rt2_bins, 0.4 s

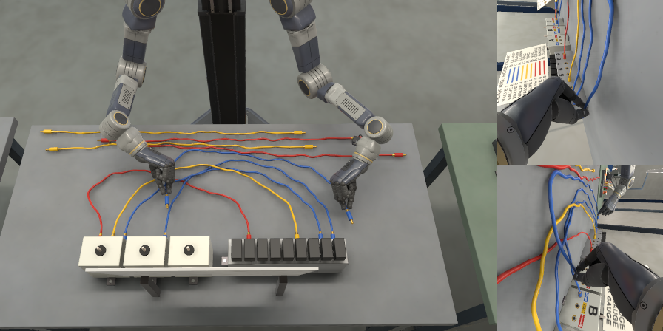R 539 -160 56, 77 10 -63, -10 99 4, 0, tips 14 40 126, 16 56 127, 6 45 64, -10 43 57, -21 41 52. L 591 374 51, 76 13 -63, -20 98 -4, 0, tips 15 -36 126, 16 -53 126, 6 -45 64, -10 -42 57, -22 -42 52. Base. Camera 1076 81 1202, -47 1 -88, 1 100 0

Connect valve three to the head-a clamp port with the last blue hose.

0 161 174 123 128 130 164 255 128 133 126 129 123 126 128 128 128 128 129 127 128 129 127 135 79 138 130 125 79 255 128 128 128 128 128 128 128 128 128 128 128 128 128 128 128 128 128 128
